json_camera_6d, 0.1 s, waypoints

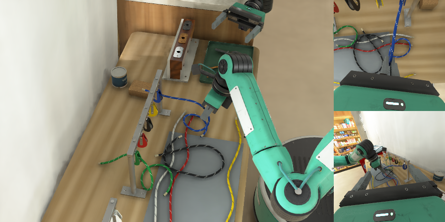R 203 -251 1358, -59 61 -52, -80 -43 41, 110. L 117 12 1299, -32 63 71, 45 -56 70, 5. Base. Camera 1031, 0 -71 -70
{"right": {"position": [0.203, -0.251, 1.358], "rotation": [-0.027, -0.663, -0.748, -0.805, -0.429, 0.409], "gripper": 0.110}, "left": {"position": [0.117, 0.012, 1.299], "rotation": [-0.834, -0.542, 0.102, 0.449, -0.560, 0.697], "gripper": 0.005}, "base": [0.000, 0.000, 0.000]}

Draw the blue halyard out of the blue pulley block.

{"right": {"position": [0.203, -0.251, 1.357], "rotation": [-0.026, -0.663, -0.748, -0.805, -0.430, 0.409], "gripper": 0.110}, "left": {"position": [0.139, 0.021, 1.291], "rotation": [-0.811, -0.578, 0.089, 0.469, -0.551, 0.691], "gripper": 0.000}, "base": [-0.001, 0.000, 0.000]}
